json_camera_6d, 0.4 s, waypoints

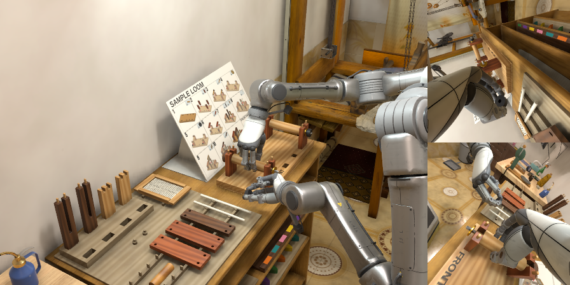R 131 68 1522, 8 82 56, -52 52 -68, 26, tips 15 27 134, 25 69 136, 6 69 135, -11 46 60. L 106 151 1387, -84 18 52, -43 37 -82, 20, tips 16 -33 134, 26 -70 135, 7 -68 135, -11 -47 60. Base. Camera 1678, -2 -86 -51
{"right": {"position": [0.131, 0.068, 1.522], "rotation": [0.853, 0.236, -0.465, -0.515, 0.518, -0.682], "gripper": 0.026, "thumb": [0.015, 0.027, 0.134], "index": [0.025, 0.069, 0.136], "middle": [0.006, 0.069, 0.135], "ring": [-0.011, 0.046, 0.060]}, "left": {"position": [0.106, 0.151, 1.387], "rotation": [0.340, 0.911, 0.233, -0.427, 0.371, -0.824], "gripper": 0.020, "thumb": [0.016, -0.033, 0.134], "index": [0.026, -0.070, 0.135], "middle": [0.007, -0.068, 0.135], "ring": [-0.011, -0.047, 0.060]}, "base": [0.000, 0.000, 0.000]}

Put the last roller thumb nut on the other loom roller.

{"right": {"position": [0.131, 0.068, 1.522], "rotation": [0.853, 0.238, -0.464, -0.516, 0.518, -0.682], "gripper": 0.011, "thumb": [0.015, 0.049, 0.128], "index": [0.024, 0.058, 0.132], "middle": [0.006, 0.059, 0.131], "ring": [-0.011, 0.046, 0.060]}, "left": {"position": [0.211, 0.118, 1.442], "rotation": [-0.036, 0.956, 0.292, -0.506, 0.235, -0.830], "gripper": 0.005, "thumb": [0.016, -0.054, 0.127], "index": [0.024, -0.059, 0.132], "middle": [0.006, -0.060, 0.131], "ring": [-0.011, -0.046, 0.060]}, "base": [0.000, 0.000, 0.000]}
